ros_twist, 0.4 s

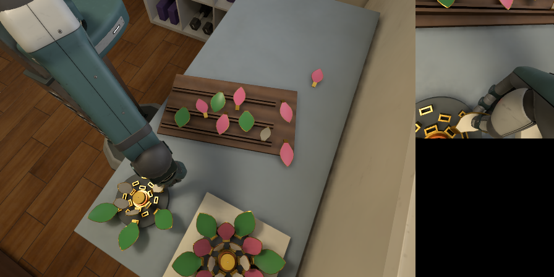R 505 -236 99, -36 -48 -80, 48 64 -60, 0, tips 15 40 124, 21 53 125, 4 54 125. Base. Camera 701 -266 710, -21 32 -92, 89 46 -4

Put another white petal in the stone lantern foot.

twist: {linear: {x: -0.003, y: -0.008, z: -0.015}, angular: {x: 0.00, y: 0.00, z: 0.00}}
gripper: {position: 0.001}
thumb: {thumb_x: 0.000, thumb_y: 0.000, thumb_z: 0.000}
index: {index_x: 0.000, index_y: 0.000, index_z: 0.000}
middle: {middle_x: 0.000, middle_y: -0.003, middle_z: -0.002}
cmd_vel: {linear: {x: 0.000, y: 0.000}, angular: {z: 0.000}}
